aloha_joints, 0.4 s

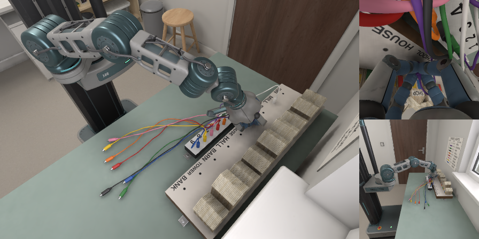R joints 49 -69 69 50 -26 34 -48, 710 207 803, 25 48 -84, -2 87 49, 6, tips 0 -10 154, 8 0 153, 0 15 157, -16 0 157. Torso joints 552. Camera 841 -270 1404, -43 41 -80, 74 68 -5
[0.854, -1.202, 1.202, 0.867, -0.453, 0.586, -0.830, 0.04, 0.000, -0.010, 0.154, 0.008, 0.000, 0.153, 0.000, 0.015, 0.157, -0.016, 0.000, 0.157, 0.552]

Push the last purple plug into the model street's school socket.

[0.845, -1.195, 1.198, 0.869, -0.452, 0.597, -0.824, 0.00, 0.000, 0.006, 0.144, -0.015, 0.000, 0.136, 0.000, -0.017, 0.135, 0.016, 0.000, 0.135, 0.551]
